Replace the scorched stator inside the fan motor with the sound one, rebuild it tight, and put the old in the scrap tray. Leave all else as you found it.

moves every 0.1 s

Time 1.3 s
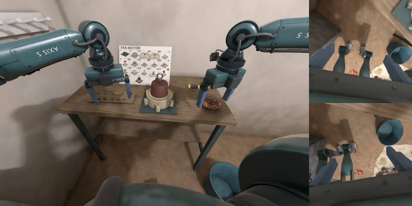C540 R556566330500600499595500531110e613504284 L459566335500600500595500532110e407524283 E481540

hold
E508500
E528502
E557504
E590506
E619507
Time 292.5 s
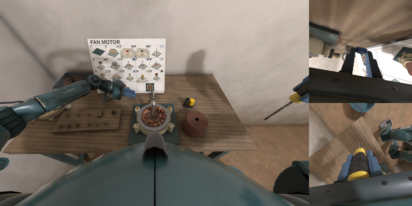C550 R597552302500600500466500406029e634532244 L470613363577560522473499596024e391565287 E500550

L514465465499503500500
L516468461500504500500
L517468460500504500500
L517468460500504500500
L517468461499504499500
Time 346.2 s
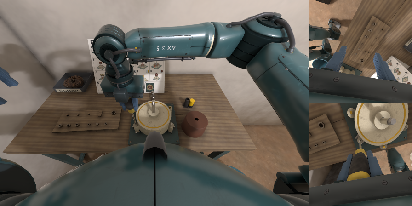C550 R478579310504600503599497485029e553524313 L402551302500600501467499594062e366530246 E500550

R499503500501561500500
R499503501500561500500
R499503501500561500500
R500503501500561499500
R500503501501561499500
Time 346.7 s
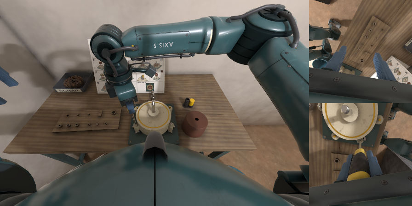C550 R478579311505600501533499406029e551521313 L402551302500600501467499594062e366530246 E500550

R500503501501561499500
R500503501501561500500e500491498
R501503501500561500500
R501503501500561500500
R501503501500561499500
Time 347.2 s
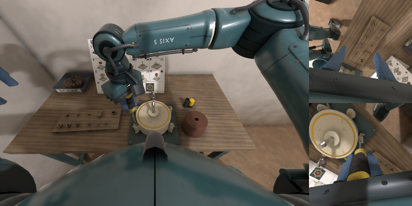C550 R478579311505600499441502419029e552517312 L402551302500600501467499594062e365530246 E500550

R501503500500561499500
R501503500501561499500
R501503500501561500500
R501503500500561500500e500486495
R501503500500561500500
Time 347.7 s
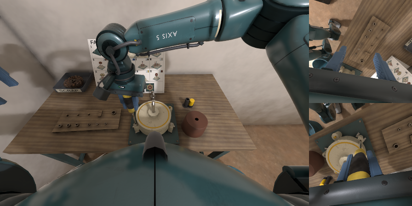C550 R479579312502600499403503525029e552511310 L402551302500600501467499594062e365530246 E500550

R500503499500561499500
R500503499500557499500
R500503499500537500500
R500503499500515500500
hold
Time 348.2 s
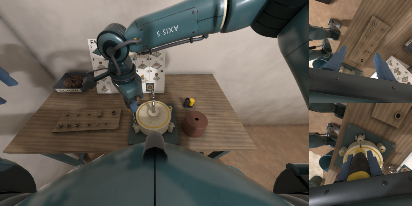C550 R479579311502600500438502579029e552505308 L402551302500600501467499594062e365530246 E500550

R499503500500501500500
hold
hold
R500499500
R500495500500496501500
R499495500500476501500
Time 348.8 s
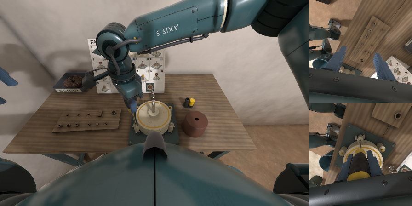C550 R479578311502600500437501578029e552505307 L402551302500600501467499594062e366530246 E500550

R499497500499455500500
R499500500499443500500
R499500501500440500500
R500500501500440501500
R499499500500440501500
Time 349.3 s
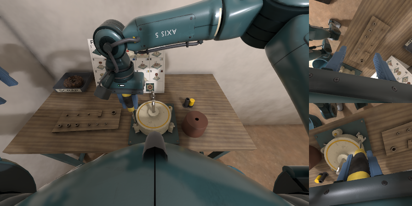C550 R478578311503600499400503493029e552512310 L402551302500600501467499594062e366530246 E500550

R499500500500440500500
R499500499500440500500
R499500499499440500500
R500500499499440500500
R500500499499440500500
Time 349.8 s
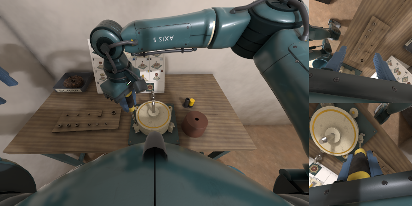C550 R478578311505600500449502414029e551518312 L402551302500600501467499594062e366530246 E500550

R500500499500440500500e500504501
R500500499500440500500
R500500499499440500500
R500500499499440500500
R501499499499440501500
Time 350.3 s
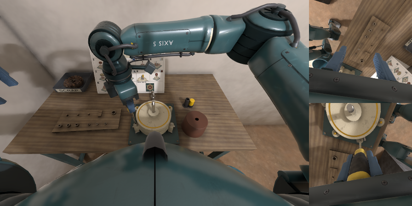C550 R478578310505600502561498421029e551521313 L402551302500600501467499594062e366530246 E500550

R501499499499440500500
R501500499499440500500
R500500499499440500500
R501500500499440500500
R501500500499440500500
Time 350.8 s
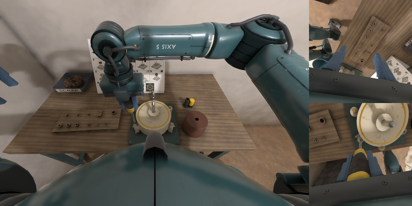C550 R478577310503600503598496517029e553525313 L402551302500600501467499594062e366530246 E500550

R501500500500444501500e505504501
R501502500500464500500
R500504500500486500500
R500505500
R500504500500504500500
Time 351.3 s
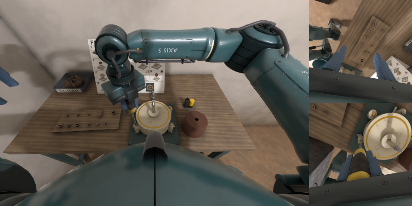C550 R479579310502600503576497565029e554527314 L402552302500600501467499594062e366530245 E500550

R500503500500524500500
R499502500500546500500
R499502500500558500500
R499503500500560500500
R499503500501561500500
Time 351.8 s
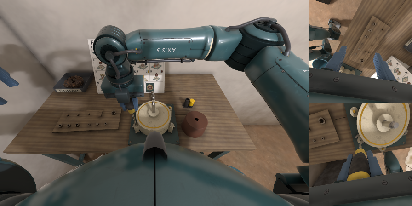C550 R478579310503600503600497496029e553526314 L402552302500600501467499594062e366530246 E500550

R499503500501561499500
R499503501500561500500
R500503501500561500500e499492498
R500503501501561500500
R500503501501561499500
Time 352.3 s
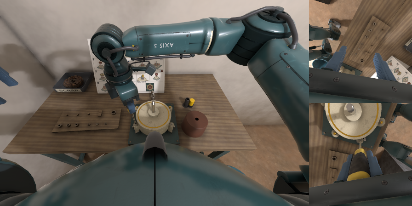C550 R478579311505600502543499410029e552521313 L402551302500600501467499594062e366530246 E500550

R500503501500561499500
R500503501500561500500
R501503501501561499500
R501503501501561499500
R501503501500561499500
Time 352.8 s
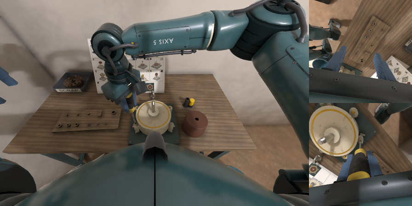C550 R478579311505600500441503420029e551518312 L402551302500600501467499594062e366530246 E500550

R501503501500561500500
R501503500501561500500
R501503500501561499500
R501503500500561499500
R501503500500561500500
